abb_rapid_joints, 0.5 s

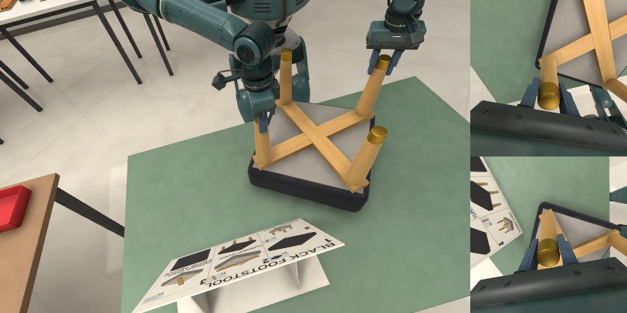R joints 120 31 -123 85 -64 76 137, 524 -185 302, 1 0 -100, -100 6 -1, 34. L joints 90 42 -77 104 -87 102 -146, 450 175 303, 0 0 -100, -47 -88 0, 34. Torso joints 391. Base. Camera 928 -276 752, -58 1 -81, 21 97 -14
T_ROB_R: MoveAbsJ [119.5,31.1,-123.4,85.4,-63.5,76.1,137.4], vmax, fine, tool0;
T_ROB_R: g_MoveTo 34.2;
T_ROB_L: MoveAbsJ [89.6,42.5,-77.3,104.2,-87.4,102.2,-146.2], vmax, fine, tool0;
T_ROB_L: g_MoveTo 34.2;
Set_torso [391.0];
Set_base [0.0,0.0,0.0];

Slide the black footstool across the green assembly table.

T_ROB_R: MoveAbsJ [123.8,34.8,-125.0,95.2,-63.2,74.6,152.7], vmax, fine, tool0;
T_ROB_R: g_MoveTo 0.0;
T_ROB_L: MoveAbsJ [90.1,39.4,-77.3,95.5,-89.2,102.2,-163.2], vmax, fine, tool0;
T_ROB_L: g_MoveTo 0.0;
Set_torso [392.0];
Set_base [0.0,-0.1,0.0];
